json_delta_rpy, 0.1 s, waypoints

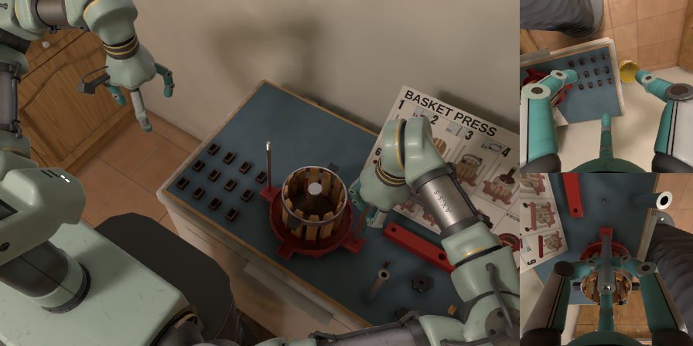R 472 -271 231, 0 5 -100, -86 51 2, 14, tips 0 -14 146, 12 8 146, -15 8 146. L 376 216 342, -1 0 -100, -28 96 0, 94, tips 0 55 146, 47 -27 147, -47 -28 147. Base. Camera 46 -311 990, 42 31 -85, 56 -83 -3

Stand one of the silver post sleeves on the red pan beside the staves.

{"right": {"position": {"x": -0.5, "y": -0.4, "z": -28.1}, "rotation": {"roll": -1.0, "pitch": -0.4, "yaw": 0.0}, "grip": 0.00, "thumb": {"thumb_x": -1.0, "thumb_y": 18.1, "thumb_z": -9.4}, "index": {"index_x": -23.9, "index_y": -11.9, "index_z": -15.2}, "middle": {"middle_x": 26.1, "middle_y": -15.1, "middle_z": -19.0}}, "left": {"position": {"x": -0.3, "y": 0.1, "z": 0.1}, "rotation": {"roll": 0.1, "pitch": -0.3, "yaw": -0.3}, "thumb": {"thumb_x": 0.0, "thumb_y": 1.1, "thumb_z": 0.5}, "index": {"index_x": 0.4, "index_y": -0.2, "index_z": 0.0}, "middle": {"middle_x": -0.3, "middle_y": -0.3, "middle_z": 0.0}}}
